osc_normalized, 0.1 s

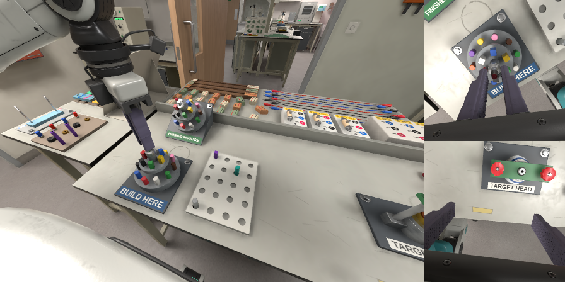R 337 -324 203, 0 0 -100, 0 -100 0, 128. L 326 277 139, 0 0 -100, -41 -91 0, 22. Base. Head 21 43. Camera 147 30 381, 68 27 -68, 36 -93 0

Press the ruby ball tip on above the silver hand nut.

[0.000, 0.000, 0.000, 0.000, 0.000, 0.000, -1.00, -0.001, 0.000, 0.060, 0.001, -0.001, 0.088, 0.66, 0.000, 0.000, 0.000, 0.000, 0.000]
